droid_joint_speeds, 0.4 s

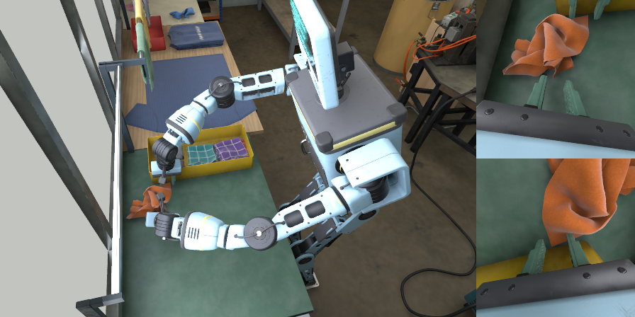R joints 106 9 -110 51 92 -68 -49, 643 -122 32, 11 -6 -99, 99 5 11, 38. L joints 85 10 -65 40 94 -54 -87, 680 33 31, 22 -65 -73, -95 3 -32, 30. Torso joints 446. Base. Camera 522 714 1086, -14 -65 -75, -98 19 2

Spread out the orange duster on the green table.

[-0.03, -0.02, 0.00, -0.05, 0.00, 0.01, -0.03, 0.66, 0.04, -0.19, 0.03, -0.29, 0.01, 0.01, -0.12, 0.72, 0.000, 0.000, 0.000, 0.000]
